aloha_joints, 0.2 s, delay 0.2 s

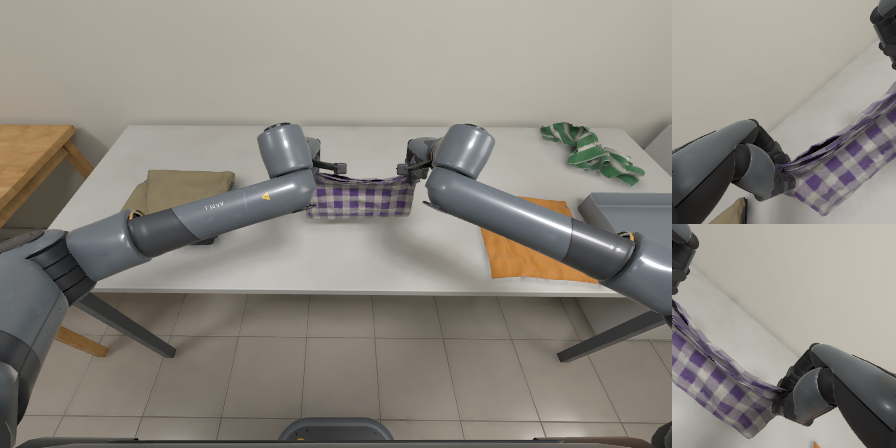R joints 39 59 -50 113 26 -63 62, 631 -175 1004, 17 0 -99, 98 6 17, 0, tips 16 35 124, 24 51 125, 6 52 125, -13 48 121. L joints 50 43 -61 107 21 -73 70, 632 55 1003, 16 0 -99, -98 7 -16, 0, tips 16 -36 124, 24 -52 125, 6 -52 125, -13 -48 121. Torso joints 716. Base. Head 0 52. Camera 126 0 1464, 62 0 -78, 0 -100 0
[0.876, 0.752, -1.058, 1.867, 0.371, -1.268, 1.219, 0.00, 0.016, -0.036, 0.124, 0.024, -0.052, 0.125, 0.006, -0.052, 0.125, -0.013, -0.048, 0.121, 0.672, 1.025, -0.875, 1.980, 0.454, -1.103, 1.084, 0.00, 0.016, 0.035, 0.124, 0.024, 0.051, 0.125, 0.006, 0.052, 0.125, -0.013, 0.048, 0.121, 0.716, 0.000, 0.000, 0.000, -0.001, 0.902]

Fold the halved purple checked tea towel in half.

[0.999, 0.673, -1.035, 1.649, 0.648, -1.288, 1.069, 0.00, 0.019, -0.058, 0.116, 0.023, -0.038, 0.120, 0.006, -0.045, 0.121, -0.013, -0.048, 0.121, 0.840, 0.928, -0.896, 1.763, 0.729, -1.188, 0.917, 0.00, 0.019, 0.057, 0.117, 0.023, 0.038, 0.120, 0.006, 0.046, 0.122, -0.013, 0.048, 0.121, 0.716, 0.000, 0.000, 0.000, -0.003, 0.902]
